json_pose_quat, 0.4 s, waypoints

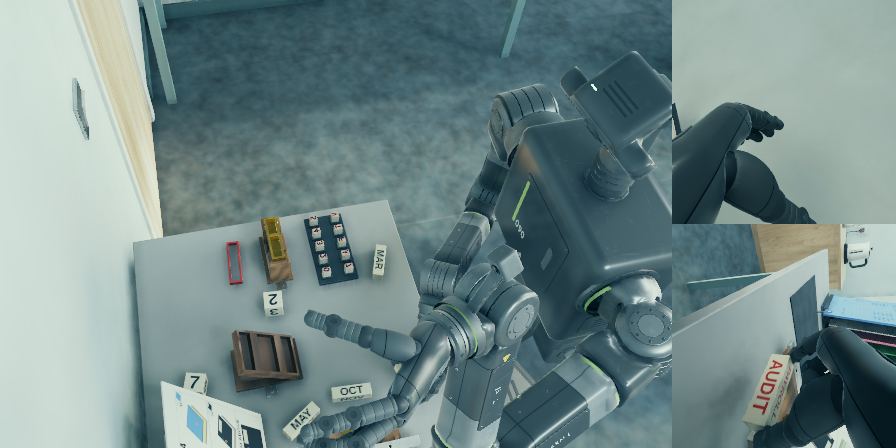R 260 65 53, 62 15 -77, -25 97 -1, 53, tips 15 0 125, 15 90 126, 6 44 64, -10 41 57, -21 40 52. L 507 284 752, 96 -24 11, -23 -97 -8, 96, tips 15 12 123, 21 -106 124, 4 -106 125, -13 -107 122, -28 -104 102. Base. Camera 562 520 1354, -16 -54 -82, -97 23 3
{"right": {"position": [0.260, 0.065, 0.053], "rotation": [0.334, -0.122, 0.934, 0.037], "gripper": 0.053, "thumb": [0.015, 0.000, 0.125], "index": [0.015, 0.090, 0.126], "middle": [0.006, 0.044, 0.064], "ring": [-0.010, 0.041, 0.057], "little": [-0.021, 0.040, 0.052]}, "left": {"position": [0.507, 0.284, 0.752], "rotation": [0.060, 0.658, -0.110, 0.743], "gripper": 0.096, "thumb": [0.015, 0.012, 0.123], "index": [0.021, -0.106, 0.124], "middle": [0.004, -0.106, 0.125], "ring": [-0.013, -0.107, 0.122], "little": [-0.028, -0.104, 0.102]}, "base": [0.000, 0.000, 0.000]}

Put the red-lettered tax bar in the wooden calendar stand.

{"right": {"position": [0.286, 0.028, 0.077], "rotation": [0.312, 0.005, 0.949, -0.039], "gripper": 0.038, "thumb": [0.015, 0.015, 0.127], "index": [0.015, 0.076, 0.126], "middle": [0.006, 0.045, 0.063], "little": [-0.022, 0.042, 0.051]}, "left": {"rotation": [0.060, 0.658, -0.110, 0.742]}}
